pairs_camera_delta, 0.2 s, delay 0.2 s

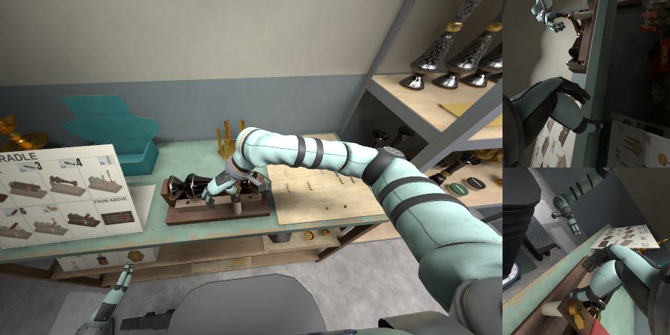R -81 95 474, -2 64 77, -97 19 -17, 45, tips 12 10 104, 17 66 106, 3 67 105. L -396 338 526, -32 -30 90, -54 84 9, 44, tips 13 -10 104, 17 -67 105, 3 -67 105. Base. Head -6 44. Camera 1384, 1 -64 -77

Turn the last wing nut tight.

R: position x=+12 y=-28 z=+24 rotation rx=+0.0 ry=-5.3 rz=-6.1 grip=-3 thumb thumb_x=+1 thumb_y=+3 thumb_z=+0 index index_x=+0 index_y=+0 index_z=+0 middle middle_x=+0 middle_y=+1 middle_z=+0 | L: position x=-1 y=+0 z=+1 thumb thumb_x=+0 thumb_y=+0 thumb_z=+0 | base forward=+0 left=+0 turn_left=+0.0
